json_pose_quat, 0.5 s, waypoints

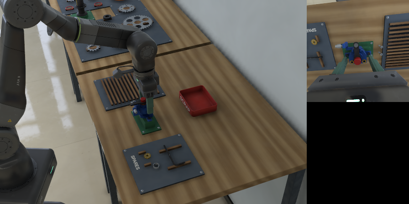R 510 192 73, 0 0 -100, -41 91 0, 67. Base. Camera 662 -853 941, -9 77 -63, 100 8 -5
{"arm": {"position": [0.510, 0.192, 0.073], "rotation": [0.001, 0.211, -0.977, 0.001], "gripper": 0.067}, "base": [0.000, 0.000, 0.000]}

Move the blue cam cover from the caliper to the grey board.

{"arm": {"rotation": [-0.002, 0.211, -0.977, 0.006], "gripper": 0.043}}
